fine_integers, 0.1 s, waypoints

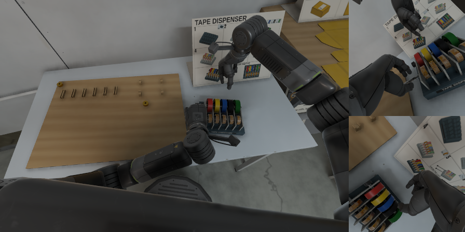R 537 -147 136, -39 -20 -90, 85 29 -44, 29, tips 15 17 124, 15 78 126, 6 44 74, -10 40 66, -21 39 59. L 394 -48 79, 39 -1 -92, -92 -8 -39, 23, tips 15 -28 125, 24 -66 126, 6 -66 126, -10 -40 60, -21 -39 55. Base. Head 7 58. Camera 78 6 622, 50 7 -87, 12 -99 -1
53714,-14657,13567,-16536,-23449,5924,2889,1522,1677,12416,1453,7755,12551,607,4377,7440,-959,4013,6590,-2145,3925,5949,39421,-4828,7916,-20895,19309,-4257,2256,1472,-2808,12450,2435,-6550,12617,642,-6578,12593,-992,-4010,6038,-2129,-3927,5477,0,0,0,1251,10087

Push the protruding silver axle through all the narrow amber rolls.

53710,-14595,13565,-16631,-23404,5886,3002,1535,1682,12418,1447,7731,12548,605,4389,7462,-962,4027,6591,-2150,3924,5957,37892,1001,7001,-20997,19294,-4300,2268,1530,-2852,12451,2338,-6509,12564,640,-6631,12593,-998,-4031,6163,-2128,-3921,5740,-9,44,3,1223,10084
